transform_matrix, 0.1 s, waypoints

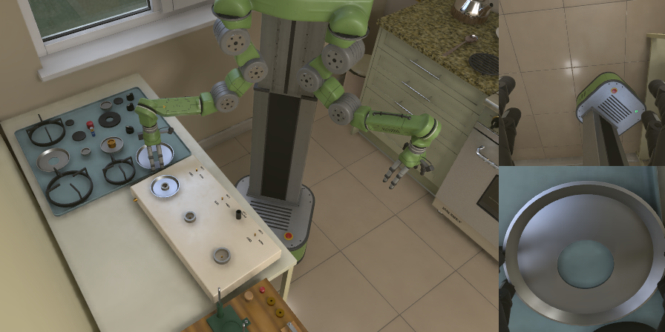R 255 -484 815, 2 0 -100, 86 50 2, 126, tips 19 -78 143, 18 85 140, -18 86 139, -18 -78 144. L 227 516 956, 0 0 -100, 66 -75 0, 126, tips 18 74 147, 18 -74 147, -18 -74 147, -18 74 147. Base. Camera 1433 175 2235, -65 -14 -75, -24 97 3
right matrix: -0.503 0.864 0.021 0.255 0.864 0.504 0.001 -0.484 -0.010 0.018 -1.000 0.815; gripper: 0.126; thumb: 0.019 -0.078 0.143; index: 0.018 0.085 0.140; middle: -0.018 0.086 0.139; ring: -0.018 -0.078 0.144
left matrix: 0.747 0.665 -0.003 0.227 0.665 -0.747 0.001 0.516 -0.002 -0.003 -1.000 0.956; gripper: 0.126; thumb: 0.018 0.074 0.147; index: 0.018 -0.074 0.147; middle: -0.018 -0.074 0.147; ring: -0.018 0.074 0.147
base: 0.000 0.000 0.000

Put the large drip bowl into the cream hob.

right matrix: -0.500 0.866 0.001 0.255 0.866 0.500 0.001 -0.482 0.000 0.002 -1.000 0.824; gripper: 0.080; thumb: 0.019 -0.054 0.150; index: 0.018 0.041 0.151; middle: -0.018 0.056 0.149; ring: -0.018 -0.038 0.151
left matrix: 0.755 0.656 0.000 0.228 0.656 -0.755 0.007 0.515 0.005 -0.005 -1.000 0.956
